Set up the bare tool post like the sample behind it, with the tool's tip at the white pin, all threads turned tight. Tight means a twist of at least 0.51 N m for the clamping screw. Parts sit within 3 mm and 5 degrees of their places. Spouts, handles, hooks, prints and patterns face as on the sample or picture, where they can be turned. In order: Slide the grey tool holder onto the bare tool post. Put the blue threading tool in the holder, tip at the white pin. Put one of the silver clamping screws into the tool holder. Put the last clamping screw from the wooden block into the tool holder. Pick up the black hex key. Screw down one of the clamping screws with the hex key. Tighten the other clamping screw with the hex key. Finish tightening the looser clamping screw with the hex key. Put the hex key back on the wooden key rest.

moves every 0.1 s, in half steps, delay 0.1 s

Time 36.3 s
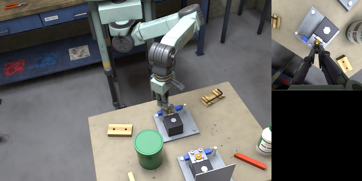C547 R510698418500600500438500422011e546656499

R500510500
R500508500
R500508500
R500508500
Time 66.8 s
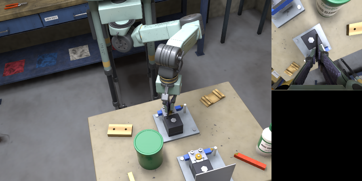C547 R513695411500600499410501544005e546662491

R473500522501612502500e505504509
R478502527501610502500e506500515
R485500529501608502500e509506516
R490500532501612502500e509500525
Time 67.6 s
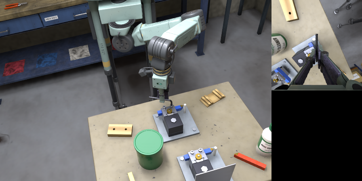C547 R509695424499600500547500588005e549662500

R523500525502612499500e506498528
R527502522502612499500e507502525
R531502514500608500500e504496524
R529500508500602500500e504502515
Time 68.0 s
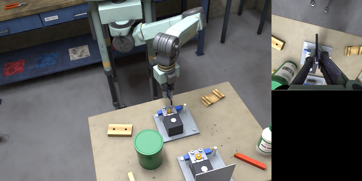C547 R515695428499600501596500527005e551662506

R519500503502568499500
hold
R500500500
R500500500500500500500
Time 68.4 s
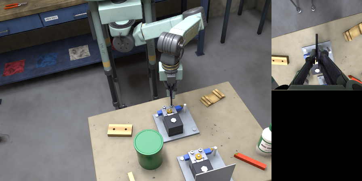C547 R517695428500600502600500498005e551663506

hold
R498494501500496500500
R496486499500486500500
R483488498500446500500
R471494493500406500500
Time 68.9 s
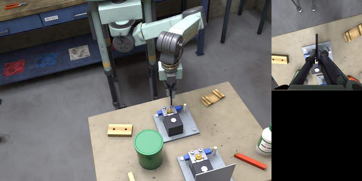C547 R516693428500600502600500507005e550660506

R470498488500388500500e476446504
R472498481498386501500e483468492
R477500475498384501500e487480483
R481500468498382501500e490494472
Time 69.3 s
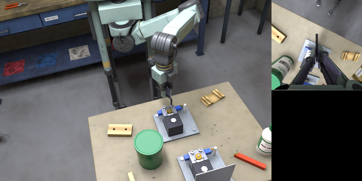C547 R511693426500600501572499569005e547653506

R488500464500382500500e493504467
R494500462500378500500e491502469
R505500465500382500500e493504473
R511500466498380501500e494502479
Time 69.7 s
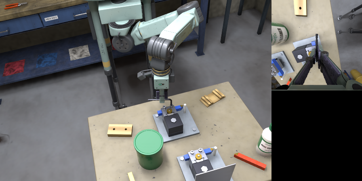C547 R508693418499600500483499599005e544652497

R521500469498382501500e497506482
R526500472500380500500e493494490
R532500481500380500500e498502492
R534498487499378498500e498496501
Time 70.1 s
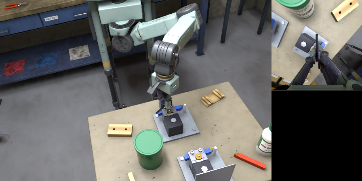C547 R512693412498600499420499560005e543653495

R536500496499382498500e504502505
R538500502499378498500e503498512
R534500511500382500500e507502517
R532500518500382500500e506498521
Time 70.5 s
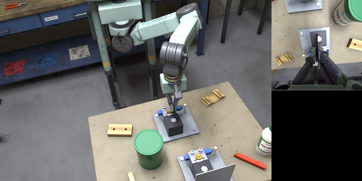C547 R520693411501600498406500466005e544653497

R528500526500380500500e507496525
R523500529500380500500e508498529
R513498534500380500500e507496531
R506500538502380499500e507498531
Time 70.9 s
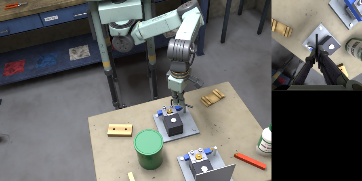C547 R525693415501600499455500411005e545652501

R498500536502382499500e511508526
R491500534500386500500e510510522
R491504521500422500500e510514512
R496506509501466502500e508520500
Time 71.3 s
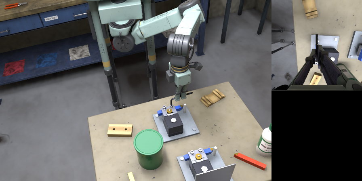C547 R525693423502600500538499408005e547653507

R500506500e507516496
R501506498e503508497
R500504500e501502498
R500504500499502498500
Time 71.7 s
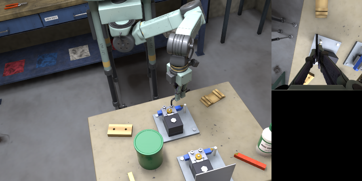C547 R525694424501600501552500414005e549656507

R500502500499506498500
R501500498500508500500
hold
hold
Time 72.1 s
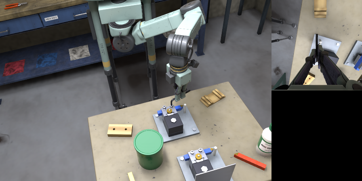C547 R525694424501600501548500412005e549657507

hold
R505502486500544500500
R509504473500588500500
R505504465500608500500
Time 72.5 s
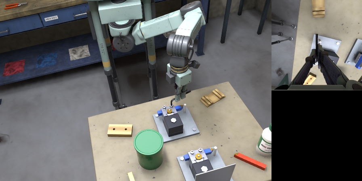C547 R526694422501600501529500404005e549659504

R499502465498608499500e497516468
R493502467498608499500e493502473
R487502468498606501500
R482502472498606501500e493502475
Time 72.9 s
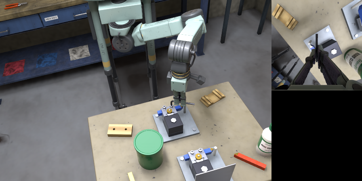C547 R525695416501600500461501408005e548661498

R477502475498608501500e492498479
R472500481498608501500e495504481
R470500488498606501500e497512482
R467502495498608501500e496498493
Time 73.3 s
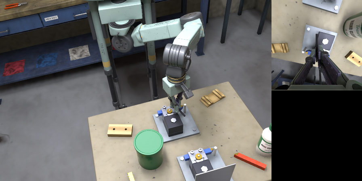C547 R520695410501600499404501471005e546662492

R467502501498608501500e498502494
R467502507499608502500e500498500
R470502512501606502500e501498504
R474502520501608502500e506508507
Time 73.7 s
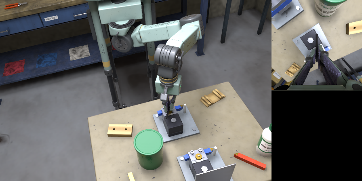C547 R513695411500600499408501538005e546662491

R478502525501602502500e506502515
R488500518501564502500e502490516
R496500507501522502500e500492508
hold
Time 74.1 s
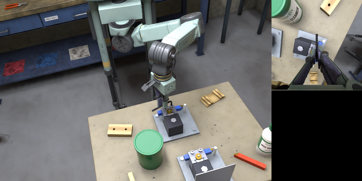C547 R509695415499600499452500588005e547661494

hold
R499494498500496500500
R501486496500484500500
R506484486500446500500
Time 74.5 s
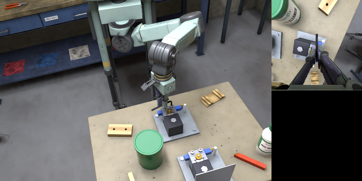C547 R509695415499600499451500587005e547660494

R512488476500406500500
R520492476500384500500
R524496481499384498500
R526500491499380498500e495488505
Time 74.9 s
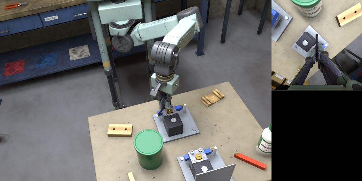C547 R512692411499600499407500536005e542652493

R526500497498382501500e500496508
R526500505498382501500e507504510
R525498514500380500500e505496517
R518500520500384500500e507502519
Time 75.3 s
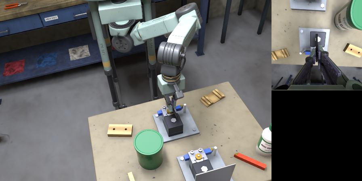C547 R517692410500600499408500461005e543652495

R515500525500382500500e504496524
R507500531502380499500e509502525
R499500534502380499500e506492528
R490500532500384500500e506498523
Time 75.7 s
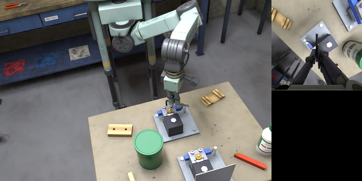C547 R520692416501600500479500402005e545652501

R486500531500388500500e506500521
R487502520500424500500e507510510
R494506510502460499500e506514500
R499508502e505514496
